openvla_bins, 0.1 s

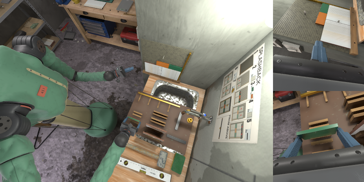R -26 237 956, 35 -41 84, 92 32 -23, 99. L -36 -186 1006, 95 -29 -13, 22 33 92, 0. Base. Camera 1053, -10 -37 -93

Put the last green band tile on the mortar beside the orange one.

132 112 123 128 128 128 209 128 128 128 128 128 128 0 128 128 128
